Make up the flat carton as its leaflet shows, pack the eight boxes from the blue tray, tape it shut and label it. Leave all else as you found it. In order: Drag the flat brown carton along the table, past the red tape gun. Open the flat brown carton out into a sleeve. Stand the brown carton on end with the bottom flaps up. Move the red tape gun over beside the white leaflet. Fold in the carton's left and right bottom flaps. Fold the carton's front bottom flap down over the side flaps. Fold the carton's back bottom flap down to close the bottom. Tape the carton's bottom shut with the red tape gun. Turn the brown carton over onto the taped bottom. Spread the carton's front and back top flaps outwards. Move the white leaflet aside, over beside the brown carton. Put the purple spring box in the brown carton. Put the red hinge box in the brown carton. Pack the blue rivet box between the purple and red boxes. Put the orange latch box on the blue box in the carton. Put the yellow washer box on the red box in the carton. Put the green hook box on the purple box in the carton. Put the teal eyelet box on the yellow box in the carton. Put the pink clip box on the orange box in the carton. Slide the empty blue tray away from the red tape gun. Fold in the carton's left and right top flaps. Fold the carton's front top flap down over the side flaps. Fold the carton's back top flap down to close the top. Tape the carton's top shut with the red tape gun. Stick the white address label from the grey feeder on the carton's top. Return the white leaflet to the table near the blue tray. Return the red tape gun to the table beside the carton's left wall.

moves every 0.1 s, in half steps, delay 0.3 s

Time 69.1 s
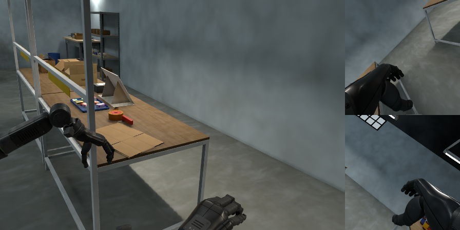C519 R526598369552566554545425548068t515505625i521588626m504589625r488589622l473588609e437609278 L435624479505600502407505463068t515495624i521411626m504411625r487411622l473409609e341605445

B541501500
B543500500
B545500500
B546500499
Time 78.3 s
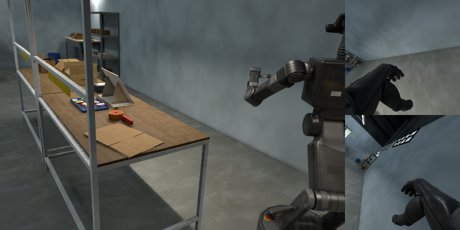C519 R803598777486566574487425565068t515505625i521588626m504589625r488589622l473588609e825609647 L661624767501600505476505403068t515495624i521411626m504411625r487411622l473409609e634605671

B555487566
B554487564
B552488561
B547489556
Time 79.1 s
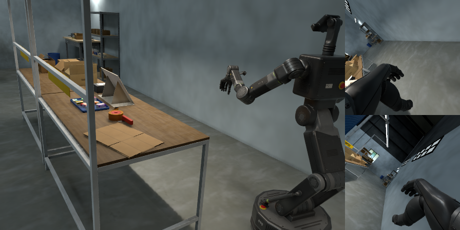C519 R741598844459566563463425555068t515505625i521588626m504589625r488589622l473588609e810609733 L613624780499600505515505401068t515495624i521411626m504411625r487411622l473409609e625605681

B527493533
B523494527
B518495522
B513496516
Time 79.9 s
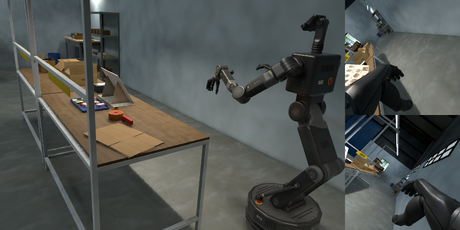C519 R703598865448566554454425547068t515505625i521588626m504589625r488589622l473588609e790609772 L589624779499600505533505406068t515495624i521411626m504411625r487411622l473409609e619605684

B508494516
B512490523
B516487529
B519485536
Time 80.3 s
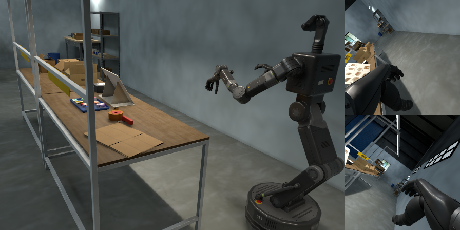C519 R700598865447566554453425546068t515505625i521588626m504589625r488589622l473588609e788609775 L587623777498600505535505406068t515495624i521411626m504411625r487411622l473409609e619605684

B522483543
B525481548
B528479553
B531477559
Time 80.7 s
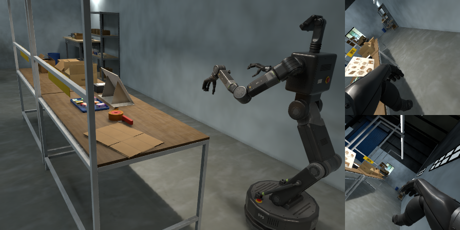C519 R684598872442566548449425541068t515505625i521588626m504589625r488589622l473588609e781609789 L580624774498600505543505410068t515495624i521411626m504411625r487411622l473409609e620605684

B534475565
B537474569
B539472574
B541471577
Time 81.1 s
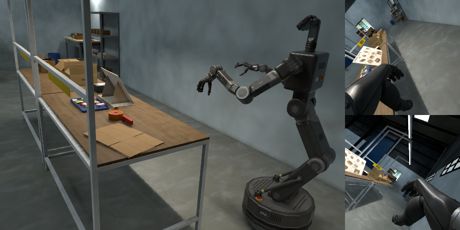C519 R654598878435566538442425532068t515505625i521588626m504589625r488589622l473588609e765609811 L569623764497600504558505418068t515495624i521411626m504411625r487411622l473409609e623605682

B542470578
B544469582
B543469583
B545468586
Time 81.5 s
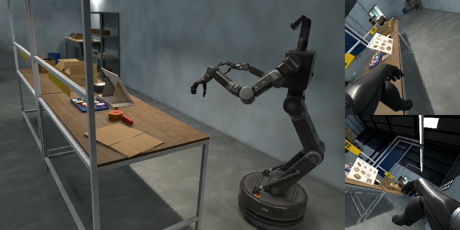C519 R614598879428566523437425519068t515505625i521588626m504589625r488589622l473588609e738609837 L556623748496600503574505433068t515495624i521411626m504411625r487411622l473409609e627605680

B546468585
B546468584
B545468584
B545468585
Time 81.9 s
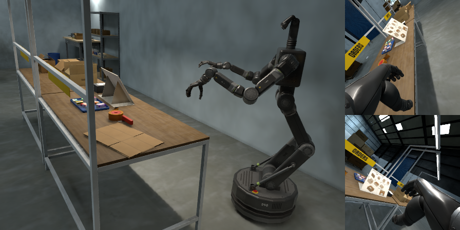C519 R570598868425566504434425502068t515505625i521588626m504589625r488589622l473588609e700609858 L546623727495600502589505454068t515495624i521411626m504411625r487411622l473409609e632605679

B544469583
B543470580
B541471577
B540471575
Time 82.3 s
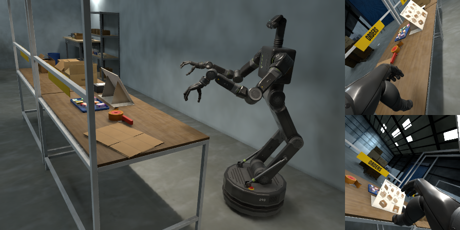C519 R529598847426566485436425486068t515505625i521588626m504589625r488589622l473588609e658609871 L541623705495600501597505478068t515495624i521411626m504411625r487411622l473409609e636605680

B537473571
B535475567
B533476563
B529478557
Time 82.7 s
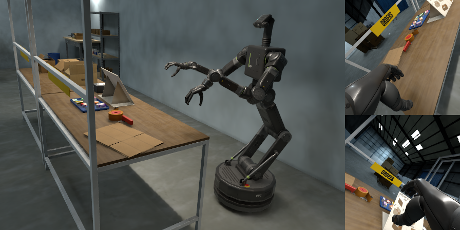C519 R498598820432566469440425471068t515505625i521588626m504589625r488589622l473588609e617609872 L542624684495600500600505500068t515495624i521411626m504411625r487411622l473409609e641605681

B526480551
B524482546
B521484539
B517486533
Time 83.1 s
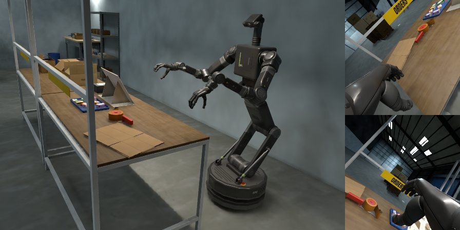C519 R478598793439566457447425461068t515505625i521588626m504589625r488589622l473588609e585609866 L547624668495600499598505519068t515495624i521411626m504411625r487411622l473409609e644605683

B513489526
B510492520
B507495513
hold
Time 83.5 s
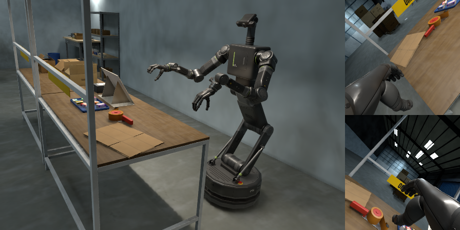C519 R468598775444566450451425455068t515505625i521588626m504589625r488589622l473588609e565609859 L551624658495600499595505530068t515495624i521411626m504411625r487411622l473409609e646605684

hold
hold
hold
hold
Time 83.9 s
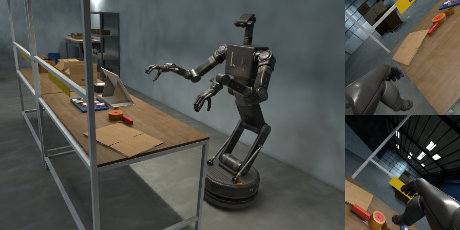C519 R466598770445566448453425454068t515505625i521588626m504589625r488589622l473588609e558609856 L552624656495600498594505533068t515495624i521411626m504411625r487411622l473409609e647605685

hold
R506510506504500498500 L500510516501484498500
R511520509507500492500 L502520532504470498500
R515526514508498491500 L502524543504462498500
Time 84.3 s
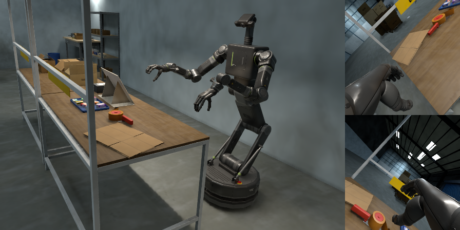C519 R467598770445566448453425454068t515505625i521588626m504589625r488589622l473588609e559609856 L552624656495600498594505532068t515495624i521411626m504411625r487411622l473409609e647605685

R513526513508498491500 L502522543504462498500
R513528513511498490500 L500524542502460497500
R513528510511498490500 L501526540504460498500
R513526510511498490500 L500524539504462498500
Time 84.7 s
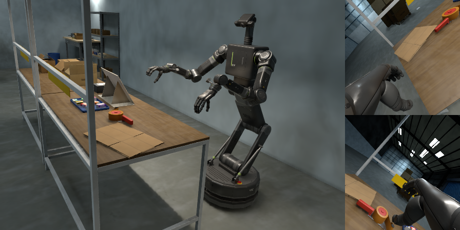C519 R468603772449571451450429450068t515505625i521588626m504589625r488589622l473588609e559609857 L552628662497600500586503551068t515495624i521411626m504411625r487411622l473409609e646609689

R514526511508500491500 L501526540504462498500
R513526513508500491500 L501526540504462498500
R513528513508500491500 L500524542504462498500
R514526511511498490500 L501524540503460495500e475506529
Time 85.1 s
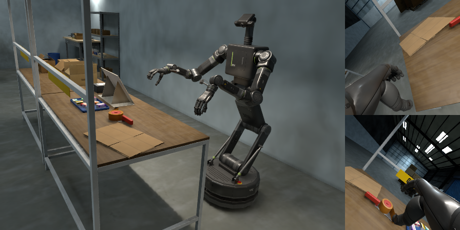C519 R471609774455577456446436445068t515505625i521588626m504589625r488589622l473588609e560609860 L552633670498600502569500572068t515495624i521411626m504411625r487411622l473409609e643614696

R515526509511498490500 L501526540503460495500e478498517
R513526510510498492500 L501526538504462498500e479494511
R513526510508498491500 L501526540504462498500e477496514
R514526511508498491500 L501524540504462498500e474498524
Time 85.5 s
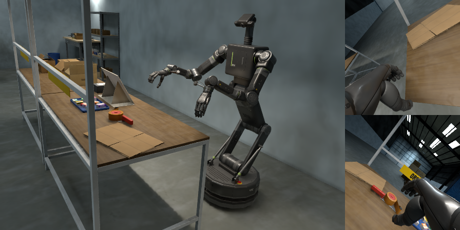C519 R473615777460583460442444441068t515505625i521588626m504589625r488589622l473588609e560609862 L552638678500600504547497588068t515495624i521411626m504411625r487411622l473409609e638617704

R515528509511500490500 L501524540504460498500
R515528509511500490500 L501524540504462498500
R514526508508498491500 L503524537504464498500
R509514508506498494500 L503516523504476498500
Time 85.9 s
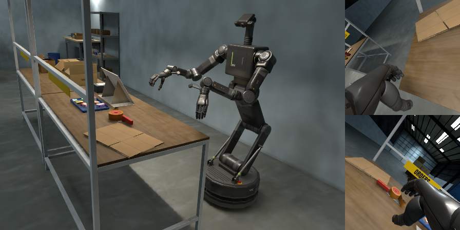C519 R476621779466587465439451437068t515505625i521588626m504589625r488589622l473588609e561608864 L552644687500600506522494597068t515495624i521411626m504411625r487411622l473409609e634616707

hold
R503496499 L503498499
hold
hold
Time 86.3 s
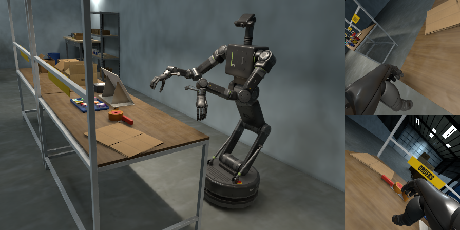C519 R478626781471591469437458434068t515505625i521588626m504589625r488589622l473588609e561608865 L551648693500600509501491600068t515495624i521411626m504411625r487411622l473409609e629617715

B502499501
B508497504
R501498498 B516494508
B525492512
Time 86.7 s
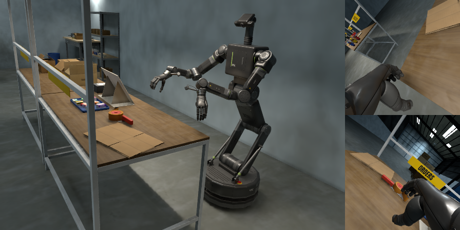C519 R478626781471591470437458434068t515505625i521588626m504589625r488589622l473588609e561607865 L552648693500600509501491600068t515495624i521411626m504411625r487411622l473409609e629617715

B533489516
B541486520
B548484524
B552483526
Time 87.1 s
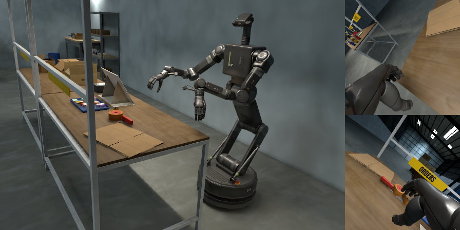C519 R471625775471591469439458433068t515505625i521588626m504589625r488589622l473588609e553607862 L547647689500600509499491600068t515495624i521411626m504411625r487411622l473409609e624617713

B557481528
B559480529
B562480531
B562480531
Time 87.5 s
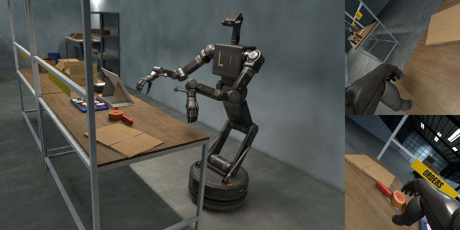C519 R450626757474591467444458429068t515505625i521588626m504589625r488589622l473588609e528607851 L532648677499600509491491599068t515495624i521411626m504411625r487411622l473409609e609617707

B561480530
B558481529
B555482527
B550483525
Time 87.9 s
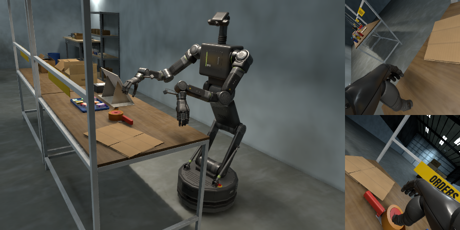C519 R427626732477591465451458424068t515505625i521588626m504589625r488589622l473588609e496607833 L516648660499600509482491598068t515495624i521411626m504411625r487411622l473409609e591617698

B544485522
B538487519
B531490515
B523492511
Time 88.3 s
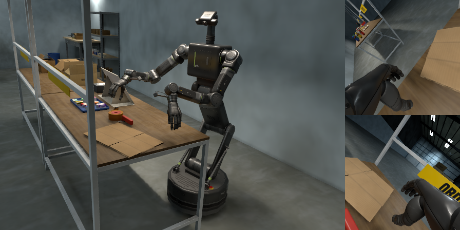C519 R409626709480591463457458420068t515505625i521588626m504589625r488589622l473588609e469607815 L503648644498600509475491596068t515495624i521411626m504411625r487411622l473409609e574617688

B513495507
hold
hold
hold
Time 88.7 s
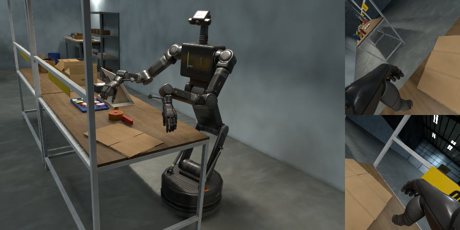C519 R400626696482591462460458418068t515505625i521588626m504589625r488589622l473588609e454607804 L497648636498600509471491595068t515495624i521411626m504411625r487411622l473409609e565617681

hold
hold
hold
hold
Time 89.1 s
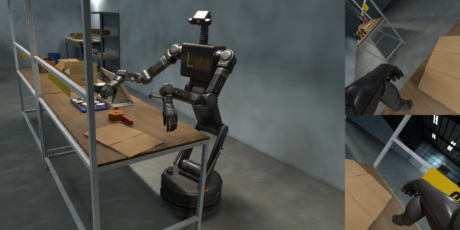C519 R401625697482591462461458418068t515505625i521588626m504589625r488589622l473588609e453607803 L498648636497600508470491595068t515495624i521411626m504411625r487411622l473409609e565617681

hold
hold
hold
hold
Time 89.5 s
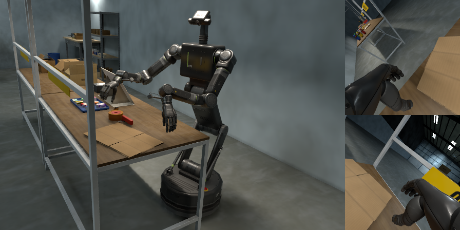C519 R400626696482591462461458418068t515505625i521588626m504589625r488589622l473588609e453607802 L497648635498600509470491595068t515495624i521411626m504411625r487411622l473409609e564617681

R500532500 L500512500
R497568500 L497524500
R497590500 L496532501
R496586501 L494530500
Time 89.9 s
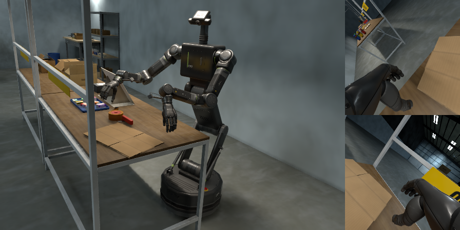C519 R400626696482591462461458418068t515505625i521588626m504589625r488589622l473588609e453607802 L497648636498600508470491595068t515495624i521411626m504411625r487411622l473409609e564617681

R497588503 L494530500
R496582501 L497528500
R498552501 L498518501
R500518500
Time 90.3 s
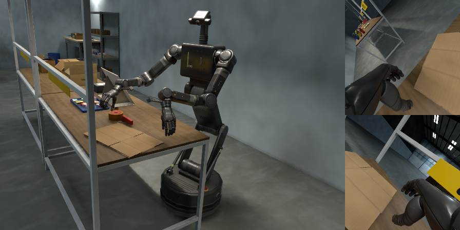C519 R399644697482591462461458418068t515505625i521588626m504589625r488589622l473588609e456611802 L496655636498600509470491595068t515495624i521411626m504411625r487411622l473409609e564617682

R503498500
hold
hold
hold
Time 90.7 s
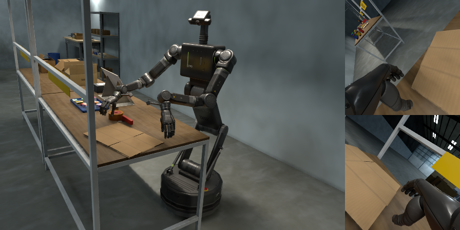C519 R398653697482591462461458418068t515505625i521588626m504589625r488589622l473588609e457612800 L495658636498600509470491595068t515495624i521411626m504411625r487411622l473409609e563618683

hold
R503496497
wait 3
R504518499 L500518500
R506538498 L500538500
R507550496 L500552503
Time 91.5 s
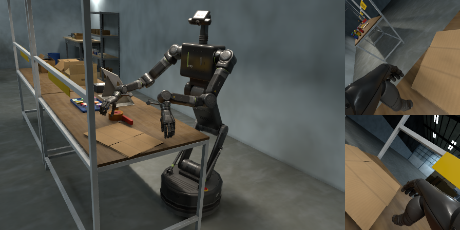C519 R398653696482591462461458418068t515505625i521588626m504589625r488589622l473588609e457612800 L495658636498600509470491595068t515495624i521411626m504411625r487411622l473409609e563618683

R506544498 L498548504
R504528499 L501530504
R503510500 L501510502
hold
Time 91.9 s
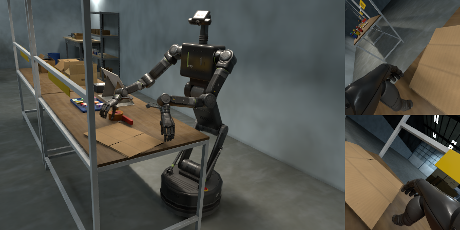C519 R399659696482591462461458418068t515505625i521588626m504589625r488589622l473588609e458613798 L495664636498600509470491595068t515495624i521411626m504411625r487411622l473409609e563618684

R503496500500502500500
R503496500
hold
hold
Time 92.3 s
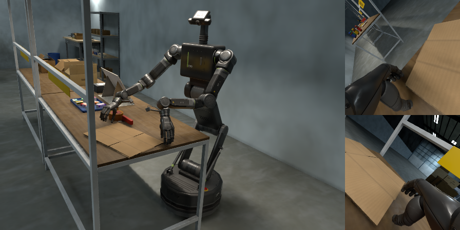C519 R399664696482591462461458418068t515505625i521588626m504589625r488589622l473588609e458614797 L494668636498600509470491595068t515495624i521411626m504411625r487411622l473409609e563618685

R503498500 L503500500
R503500500 L503502500
R503502500 L503506500
R503502500 L503508500
R503502500 L503508500
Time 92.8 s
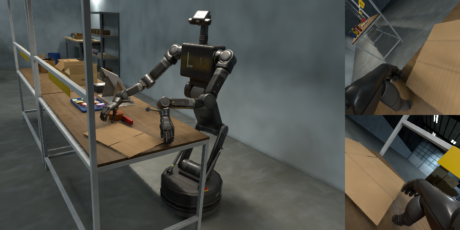C519 R399664696482591462460458419068t515505625i521588626m504589625r488589622l473588609e459614797 L494668636498600508470491595068t515495624i521411626m504411625r487411622l473409609e563618685

R503496500 L503498500
hold
hold
hold
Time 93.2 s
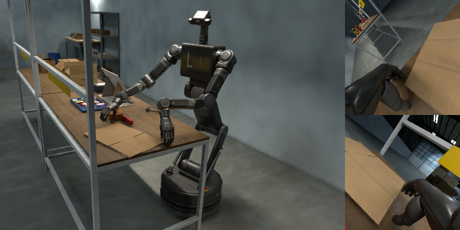C519 R399664696482591462460458419068t515505625i521588626m504589625r488589622l473588609e459614797 L494670636497600508470492595068t515495624i521412626m504412625r487411622l473409609e563618685

hold
Li501500499
R504498499 L501498502
R509502495498498501500 L495496510
R518508490 L490496519e496498501
R522508486500498500500 L484498522498500501500i499500501e493494498
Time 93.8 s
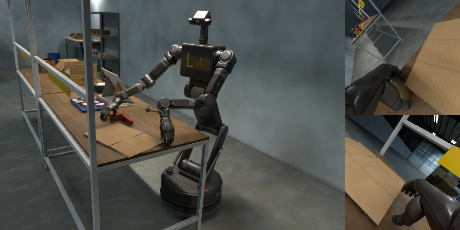C519 R399664696482591462460458419068t515505625i521588626m504589625r488589622l473588609e459614797 L495669636498600508470491595068t515495624i521412626m504412625r487411622l473409609e563618685

R524502485 L483500520e490492495
R522496483 L482500519e485490498
R524496482 L482498519e483490499
R524490482 L482498519i501502500e483490499
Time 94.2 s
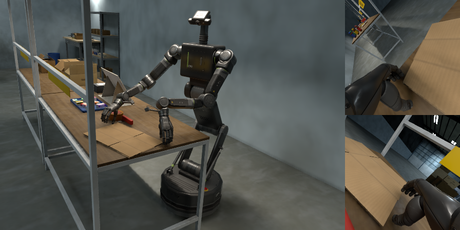C519 R401666694482591462461458418068t515506625i521588626m504589625r488589622l473588609e460615796 L492669639497600508471492595068t515495624i521412625m504411625r487411622l473409609e562618685

R524482482t506502500 L480498520i502506500e485490498
R522476483t510503501 L482498519i502510501e487490498
R521470484t515505501 L482498519i503514501m500503500e489490496
R518460487t519507502 L489500512i503517502m501505500e499494493
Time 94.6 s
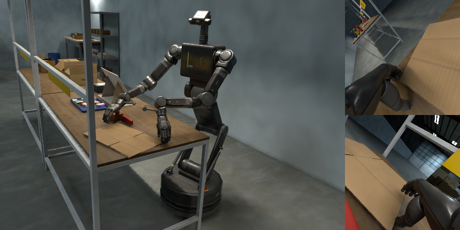C519 R405665691481591462461458418071t507503624i521588626m504589625r488589622l473588609e462617794 L489670642498600507470493595073t515495624i519404625m504411625r487411622l473409609e559616685

R514448488t522508502 L500502503505506503500i503519501m502508500e509500489
R514438488t524508502 L507502499505510503500i503520501m502509500
R517436486t526509502 L510504499505516503500i503521501m502509500
R522438483t526510501 L511504504503526503500i503521501
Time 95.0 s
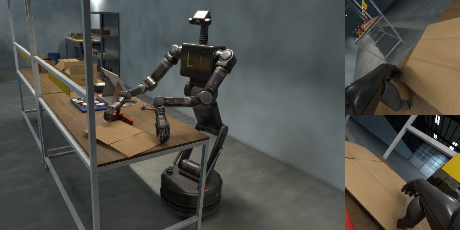C519 R406660690481591463462458417072t502501622i521588626m504589625r488589622l473588609e463618794 L488669643498600506469494595076t515495624i519402624m503406625r487411622l473409609e558614683

R527442479t526511501 L511504506503532503500i503520501
R522460483t523510500 L507504508504524502500i503520500
Rt520508499 Lm499498500
Li502519500m499496500
